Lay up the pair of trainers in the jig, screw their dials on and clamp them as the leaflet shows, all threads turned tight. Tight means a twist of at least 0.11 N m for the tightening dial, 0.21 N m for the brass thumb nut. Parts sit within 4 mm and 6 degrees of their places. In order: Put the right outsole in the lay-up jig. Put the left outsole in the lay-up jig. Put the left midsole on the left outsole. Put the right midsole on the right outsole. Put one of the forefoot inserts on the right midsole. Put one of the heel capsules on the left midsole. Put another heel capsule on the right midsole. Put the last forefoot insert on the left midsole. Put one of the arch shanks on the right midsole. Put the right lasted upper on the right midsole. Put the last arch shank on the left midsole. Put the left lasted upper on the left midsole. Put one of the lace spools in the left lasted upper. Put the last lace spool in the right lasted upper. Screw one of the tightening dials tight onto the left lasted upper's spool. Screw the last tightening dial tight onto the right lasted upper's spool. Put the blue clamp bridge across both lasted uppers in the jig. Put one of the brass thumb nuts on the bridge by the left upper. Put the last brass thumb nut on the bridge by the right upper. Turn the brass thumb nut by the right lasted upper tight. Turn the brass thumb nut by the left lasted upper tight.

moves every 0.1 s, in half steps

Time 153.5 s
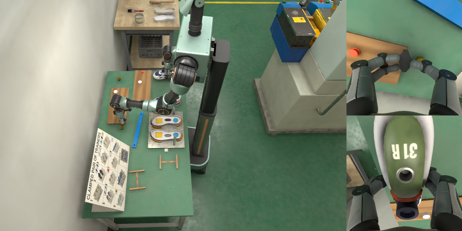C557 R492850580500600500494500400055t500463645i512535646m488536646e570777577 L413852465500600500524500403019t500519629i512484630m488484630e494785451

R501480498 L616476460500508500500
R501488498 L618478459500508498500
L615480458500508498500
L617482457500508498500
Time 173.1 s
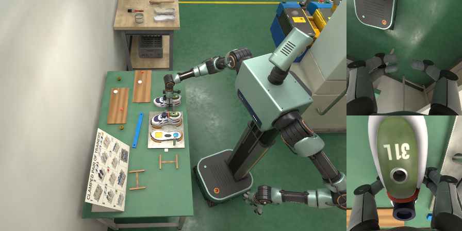C557 R496855512500600500505500400054t500467645i512537646m488538646e570769523 L615839320500600500552500415025t500522629i512480630m488480631e682739310

hold
hold
R498470499
R490442494
R468418479
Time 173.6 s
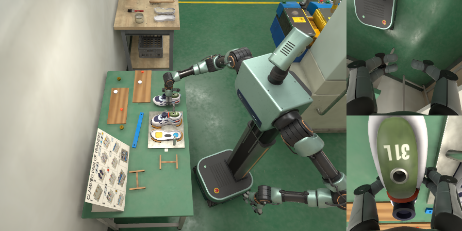C557 R495850512500600500505500400054t500466645i512536646m488538646e569767526 L615839320500600500552500415025t500522629i512480630m488480631e682739310

R450412465
R435408452
R432412447
R438420433
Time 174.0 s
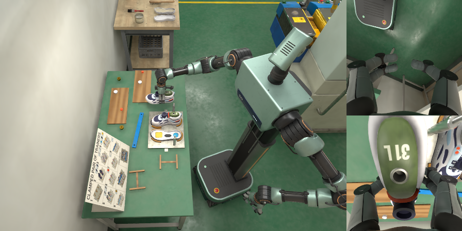C557 R481830502501600500505500400054t500466645i512536647m488538647e560767521 L615839320500600500552500415025t500522629i512480630m488480631e682739310

R450424420
R474442401
R494458390
R517478385
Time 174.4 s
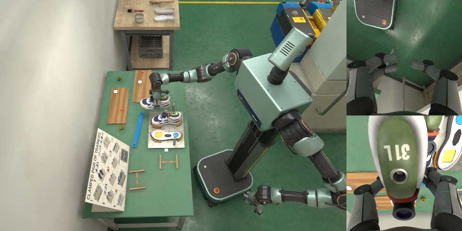C557 R476820481501600500505500400054t500466645i512536647m488538647e551772506 L615839320500600500552500415025t500522629i512480630m488480631e682739310

R531490381
R538498384
R539500388
R540514394
